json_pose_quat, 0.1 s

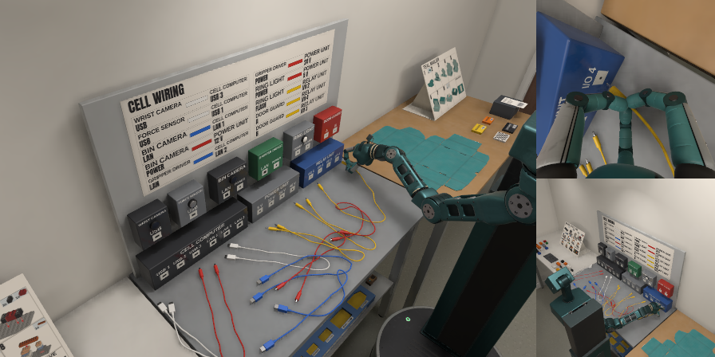R -141 -656 37, -2 -60 -80, 2 80 -60, 0, tips 0 -5 133, 9 5 137, -9 5 137. Base. Camera 1056 7 976, -58 -55 -61, -69 72 1
{"arm": {"position": [-0.141, -0.656, 0.037], "rotation": [0.003, -0.014, -0.949, 0.315], "gripper": 0.000, "thumb": [0.000, -0.005, 0.133], "index": [0.009, 0.005, 0.137], "middle": [-0.009, 0.005, 0.137]}, "base": [0.000, 0.000, 0.000]}

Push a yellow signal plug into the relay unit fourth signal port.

{"arm": {"position": [-0.142, -0.663, 0.038], "thumb": [0.000, 0.003, 0.127], "index": [-0.009, -0.005, 0.121], "middle": [0.008, -0.005, 0.121]}}
